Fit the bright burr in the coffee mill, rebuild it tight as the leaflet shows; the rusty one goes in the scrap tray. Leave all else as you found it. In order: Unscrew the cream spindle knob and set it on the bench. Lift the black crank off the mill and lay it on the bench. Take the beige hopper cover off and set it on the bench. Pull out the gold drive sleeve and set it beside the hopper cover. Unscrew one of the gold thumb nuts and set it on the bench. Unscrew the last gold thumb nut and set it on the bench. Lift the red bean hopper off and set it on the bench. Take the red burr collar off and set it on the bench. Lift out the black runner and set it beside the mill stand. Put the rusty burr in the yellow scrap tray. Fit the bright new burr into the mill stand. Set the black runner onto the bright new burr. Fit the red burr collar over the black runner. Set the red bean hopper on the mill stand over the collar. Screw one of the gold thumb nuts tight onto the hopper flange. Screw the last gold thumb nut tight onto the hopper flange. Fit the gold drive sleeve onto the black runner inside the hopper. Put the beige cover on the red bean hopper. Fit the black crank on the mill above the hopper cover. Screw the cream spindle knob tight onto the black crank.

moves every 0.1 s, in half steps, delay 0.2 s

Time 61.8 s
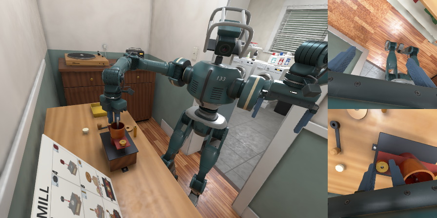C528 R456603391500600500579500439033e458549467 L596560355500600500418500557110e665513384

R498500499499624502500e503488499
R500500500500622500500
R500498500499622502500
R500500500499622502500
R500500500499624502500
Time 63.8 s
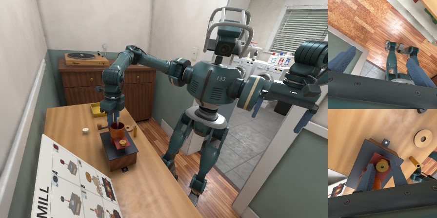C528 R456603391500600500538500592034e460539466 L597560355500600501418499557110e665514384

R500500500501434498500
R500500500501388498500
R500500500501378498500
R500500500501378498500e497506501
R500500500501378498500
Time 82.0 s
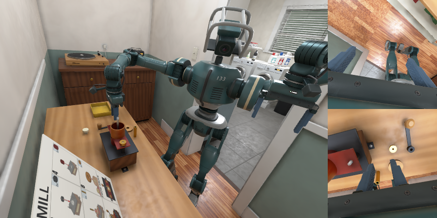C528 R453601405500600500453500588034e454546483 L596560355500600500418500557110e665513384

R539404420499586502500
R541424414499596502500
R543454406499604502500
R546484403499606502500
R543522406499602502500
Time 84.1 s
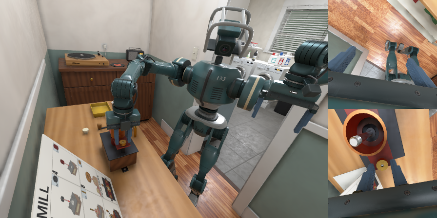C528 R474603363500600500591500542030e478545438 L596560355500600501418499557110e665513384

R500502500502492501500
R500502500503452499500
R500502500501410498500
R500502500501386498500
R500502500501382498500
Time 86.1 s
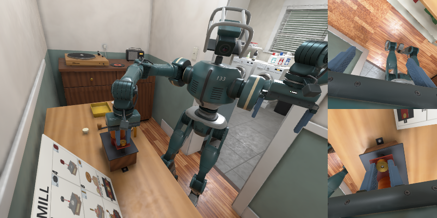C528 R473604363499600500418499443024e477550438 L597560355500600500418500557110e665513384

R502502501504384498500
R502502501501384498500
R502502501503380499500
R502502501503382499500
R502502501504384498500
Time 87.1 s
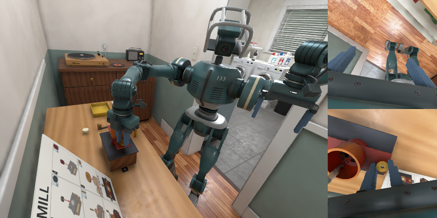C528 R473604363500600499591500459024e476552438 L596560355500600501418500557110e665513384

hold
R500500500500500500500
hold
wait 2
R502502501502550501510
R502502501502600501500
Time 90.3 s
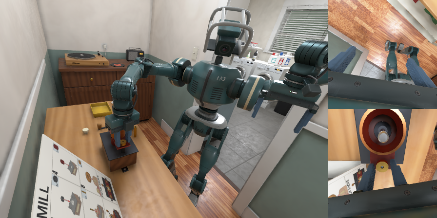C528 R474604363500600500572500569028e477548438 L596560355500600501418500557110e665513384

R500500500501378498500
R500500500501378498500
R500500500501378498500
R500500500501378498500
R500500500501376498500
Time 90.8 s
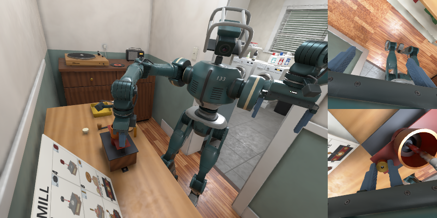C528 R473604363500600500481500598024e477549438 L596560355500600500418500557110e665513384

R500500500503376499500
R500500500503378499500
R500500500501380498500
R500500500501378498500
R502500501501376498500
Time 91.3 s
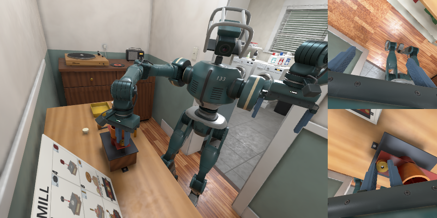C528 R473604363500600500403500526023e477550438 L596560355500600500418500557110e665513384

R502500501501378498500
R502500501501378498500
R502500501501378498500
R502500501502378497500
R502500501502378497500
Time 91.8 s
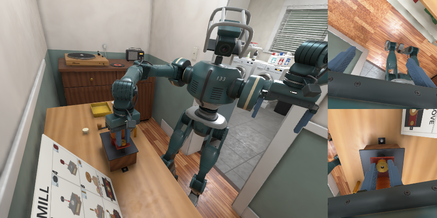C528 R473604363499600500434499425023e476551438 L596560355500600501418500557110e665513384

R502500501502378497500
R502500501503378499500
R502500501503378499500
R502500501503378499500
R502500501504378498500
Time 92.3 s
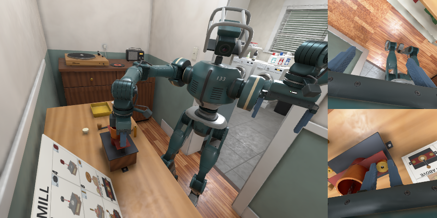C528 R473604363499600499538499407023e476552438 L596560355500600501418500557110e665513384

R502500501504386498500
R502500501503426499500
R502500501502470501500
hold
hold
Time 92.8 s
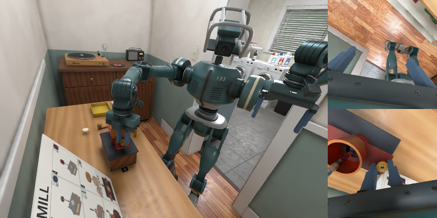C528 R473604363500600500595500470023e476553438 L596560355500600501418500557110e665513384

R502500501500550500511
R502500501500600500500
R502500501501624503500e504490498
R498500499501624503500
R498500499499622502500
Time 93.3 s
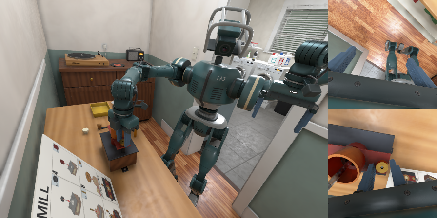C528 R474604363500600500574500432034e476553438 L597560355500600500418500557110e665513384

R498500499497622501500
R499500502499624502500
R499500502499622502500
R500500500499622502500
R500500500499622502500
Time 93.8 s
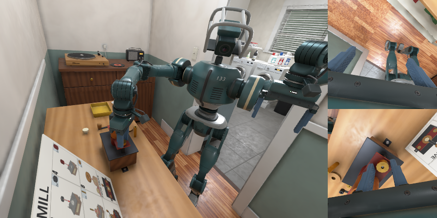C528 R474604363500600500471500404034e476552438 L596560355500600500418500557110e665514384

R500500500499622502500
R500500500499622502500
R500500500499624502500
R500500500499622502500
R500500500499622502500
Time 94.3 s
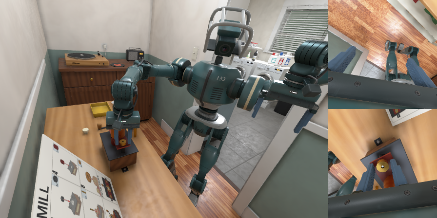C528 R474604363500600500401500483034e477551438 L596560355500600500418500557110e665514384

R500500500499622502500
R500500500499622502500e502488501
R500498500497622501500
R500498500497622501500
R500502500500622500500
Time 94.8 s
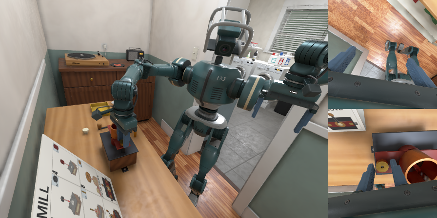C528 R474604363500600500441500581034e477550438 L596560355500600500418500557110e665513384

R500500500500622500500
R500500500499620502500
R498500499499622502500
R500500500499608502480
R500498500500522500500
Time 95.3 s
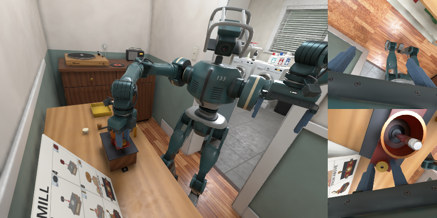C528 R474604363500600500546500589034e477548438 L597560355500600501418500557110e665513384

R500498500501434498500
R500500500501388498500
R500500500501378498500
R500500500503376499500
R500500500503378499500
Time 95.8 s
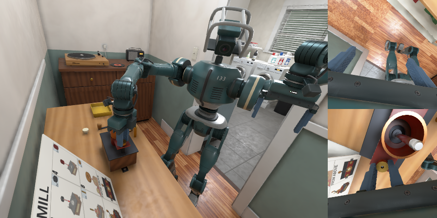C528 R473604363500600499524501597025e477549438 L596560355500600500418500557110e665513384

R500500500503378499500
R500500500503378499500
R500500500503378499500
R500500500503378499500
R500500500503378499500
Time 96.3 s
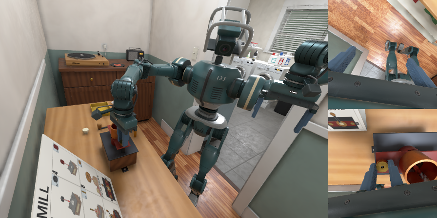C528 R473604363500600499424500565025e476550438 L596560355500600500418500557110e665513384

R500500500501378498500
R500500500501378498500
R502500501501376498500
R502500501501376498500
R502500501502378497500
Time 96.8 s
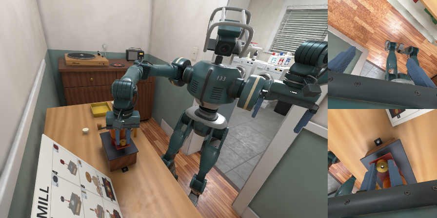C528 R473603363499600500408499461025e476551438 L597560355500600500418500557110e665513384

R502500501502378497500
R502500501504378498500
R502500501503376499500
R502500501503378499500
R502500501504378498500
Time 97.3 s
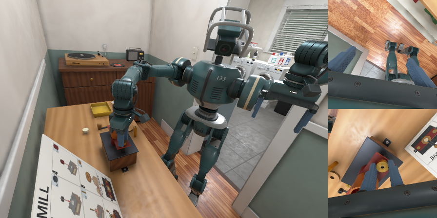C528 R473603363499600499494499400025e476552438 L596560355500600500418500557110e665513384

R502500501504378498500
R502500501503376499500
R502500501503384499500
R502500501503428499500
hold
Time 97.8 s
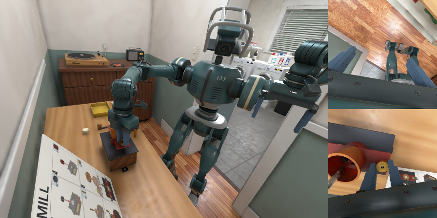C528 R473603363500600499587500451025e476553438 L596560355500600501418500557110e665513384

hold
R502500501502500501500
R502500501502508501510
R502500501500550500509
R500500500499594502500
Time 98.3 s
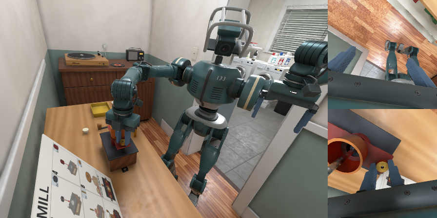C528 R473603363500600500595500470025e476553438 L596560355500600501418500557110e665513384

R497500501499618502500e500490500
R498500499501624503500
R500500500499624502500
R500500500499622502500
R497500501499620502500
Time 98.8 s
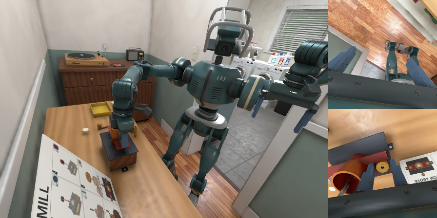C528 R474603363499600500536500407034e476552438 L596560355500600501418500557110e665513384

R500500500499620502500
R500500500497622501500
R500500500497624501500
R500500500499622502500
R500500500500622500500
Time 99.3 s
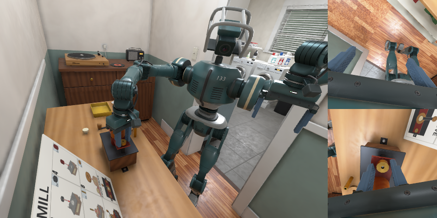C528 R474603363500600500433500426034e476551438 L597560355500600501418500557110e665513384

R500500500499622502500
R500500500499622502500
R500500500499622502500
R500500500499622502500
R500500500499622502500e503488499
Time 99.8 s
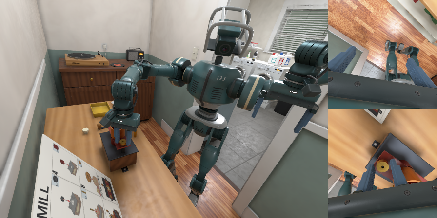C528 R474603363500600500404500527034e477551438 L596560355500600500418500557110e665513384

R500498500499620502500
R500498500499622502500
R500500500500622500500
R500500500499622502500
R500500500499622502500
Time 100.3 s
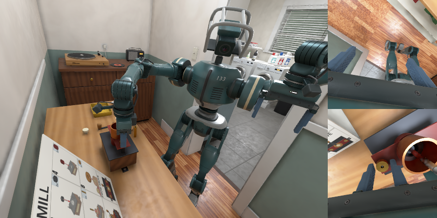C528 R474603363500600500482500598034e477549438 L597560355500600501418499557110e665513384

R500500500499622502500
R500500500499606502480
R500500500500524500500
R500500500501434498500
R500500500501388498500
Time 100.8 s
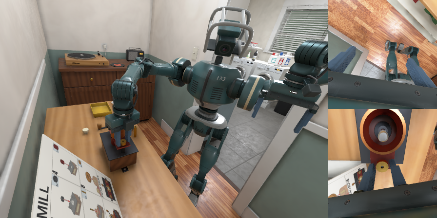C528 R474603363499600500572500569027e477548438 L596560355500600500418500557110e665513384

R500500500501378498500
R500500500501376498500
R500500500501378498500
R500500500502378497500
R500500500502378497500
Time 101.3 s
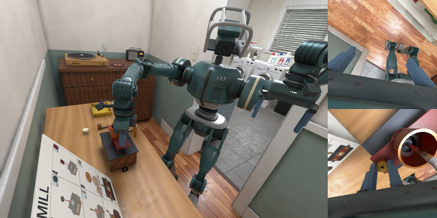C528 R473603363499600500480500598023e477549438 L596560355500600500418500557110e665513384

R500500500503378499500
R500500500501376498500
R500500500501378498500
R500500500501378498500
R500500500501378498500
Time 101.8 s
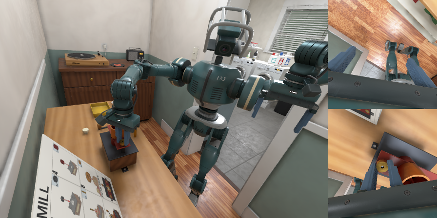C528 R473603363500600500403500526023e477551438 L596560355500600500418500557110e665513384

R502500501501378498500
R502500501501376498500
R502500501503378499500
R502500501503378499500
R502500501504376498500
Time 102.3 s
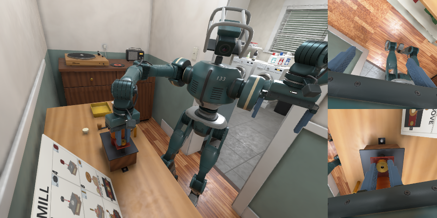C528 R473603363499600499434499425023e476552438 L596560355500600501418500557110e665513384

R502500501504378498500
R502500501504378498500
R502500501503378499500
R502500501503378499500
R502500501503378499500
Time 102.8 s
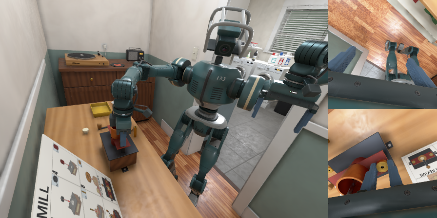C528 R473603363500600499538500408023e476552438 L596560355500600501418500557110e665513384

R502500501503386499500
R502500501503428499500
R502500501503472499500
hold
hold
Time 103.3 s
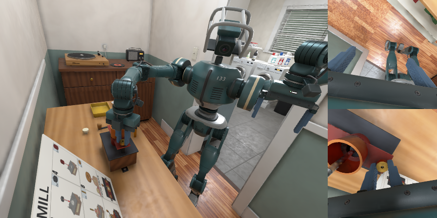C528 R473603363500600499595500470023e476553438 L596560355500600501418500557110e665513384

R502500501500550500511
R502500501500598500500e502490497
R500500500502622501500
R498498499499622502500
R498500499499622502500
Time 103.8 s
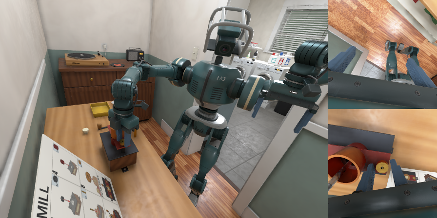C528 R474603363500600500573500432034e476552438 L597560355500600500418500557110e665513384

R499500502499622502500
R500500500499624502500
R500500500499624502500
R500500500497622501500
R500500500499622502500
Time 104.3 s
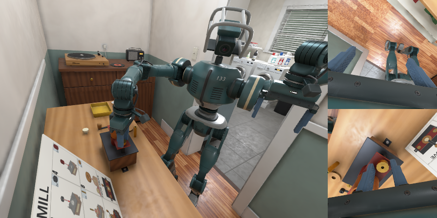C528 R474603363499600500472500404034e477551438 L597560355500600500418500557110e665513384

R497500501499622502500
R500500500499622502500
R500500500499622502500
R500500500499622502500
R500500500499622502500
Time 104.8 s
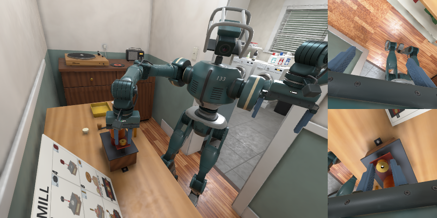C528 R474603363500600500401500483034e477551438 L596560355500600500418500557110e665513384

R500500500499622502500
R500500500497622501500
R500498500497622501500
R500498500499620502500e503488499
R500500500500622500500
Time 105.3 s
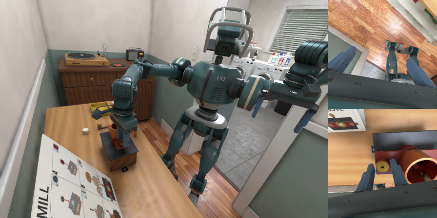C528 R474603363500600500441500581034e477550438 L596560355500600501418500557110e665513384

R500500500500622500500
R500500500499622502500
R500500500499622502500
R500500500499606502480
R500500500500524500500
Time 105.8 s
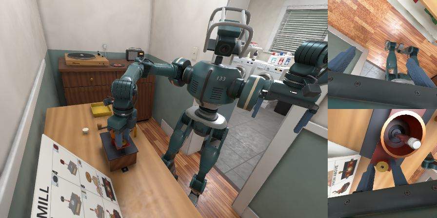C528 R474603363500600500546500589034e477548438 L596560355500600500418500557110e665513384

R500500500501434498500
R500500500501386498500
R500500500501376498500
R500500500503376499500
R500500500503380499500
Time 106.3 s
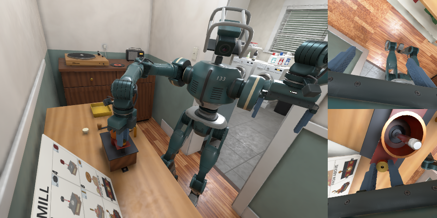C528 R473603363500600500524501597025e477549438 L596560355500600500418500557110e665513384

R500500500503378499500
R500500500503378499500
R500500500503378499500
R500500500503378499500
R500500500503378499500
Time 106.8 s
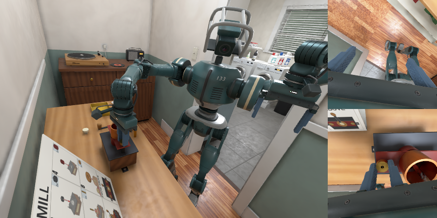C528 R473603363500600499424500565025e476550438 L596560355500600500418500557110e665513384

R500500500501378498500
R502500501501380498500
R502500501501378498500
R502500501501378498500
R502500501501376498500
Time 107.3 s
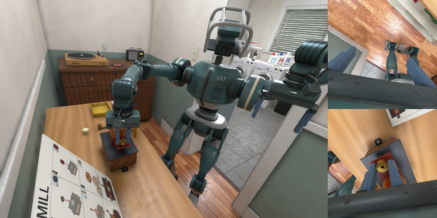C528 R473603363499600500408499461025e476551438 L596560355500600501418500557110e665513384

R502500501504378498500
R502500501504378498500
R502500501504376498500
R502498501504376498500
R502496501504378498500
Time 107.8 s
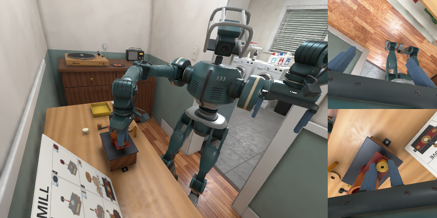C528 R473603363499600499494499400025e476552438 L596560355500600501418500557110e665513384

R502494501503378499500
R502492501503378499500
R500494500501386498500
R500498500501426498500
R500500500500470500500
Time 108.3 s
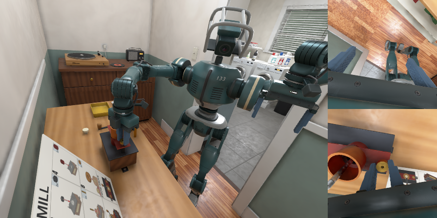C528 R474602363500600500587500450025e476552438 L596560355500600501418500557110e665513384

hold
hold
R500484500
R501468498500504500500
R508454496500522500500
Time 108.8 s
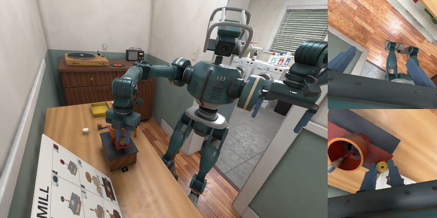C528 R474602363500600500596500471025e476552438 L596560355500600501418500557110e665513384

R517456492500542500500
R528476487500562500500
R534500484499580502500
R537522481499594502500e518500488
R539534481499604502500
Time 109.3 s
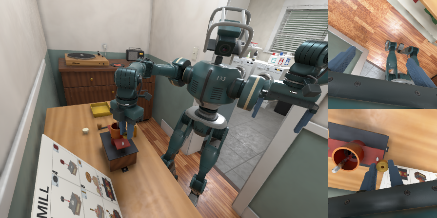C528 R478593361500600500580500440025e480548436 L597560355500600500418500557110e665513384

R542544480499608502500
R545554480497612501500
R543560478497612501500
R541566479499608502500
R537582481499594502500
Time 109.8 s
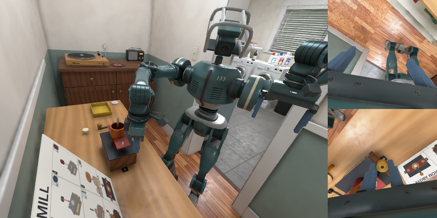C528 R489604356500600500496500400025e485551431 L596560355500600500418500557110e665513384

R531594487497576501500
R517596492498546499500
R507584497500520500500
R500558500
R500534500
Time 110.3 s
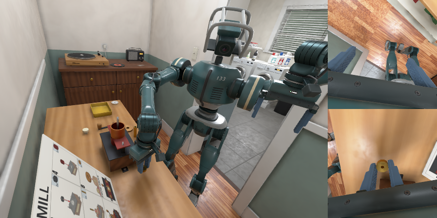C528 R496627352500600500436500423025e491562427 L596560355500600500418500557110e665513384

R500514500
hold
hold
R500500500
hold
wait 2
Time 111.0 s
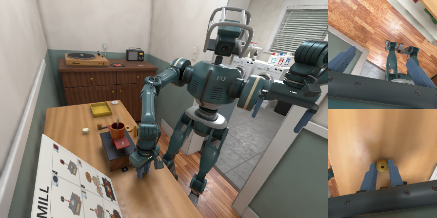C528 R496633352500600500435500424025e493567426 L596560355500600500418500557110e665513384

R500500500500500500510
hold
hold
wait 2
R500490500
R500476500
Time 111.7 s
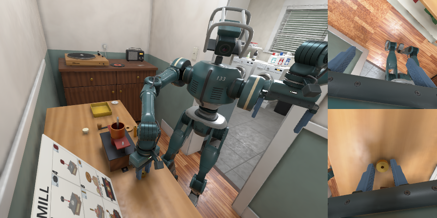C528 R496633352500600500435500424035e493567426 L596560355500600501418500557110e665513384

R500452500
R500430500
R496412502500508500500
R493406507500516500500
R480402516500534500500
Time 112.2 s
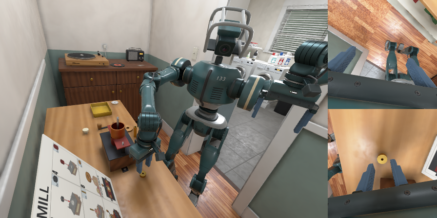C528 R496621352500600500435500424035e491562427 L596560355500600501418500557110e665513384

R469400525500554500500
R455402535500576500500
R447408544500592500536
R440412547500602500500
R439414548500606500500
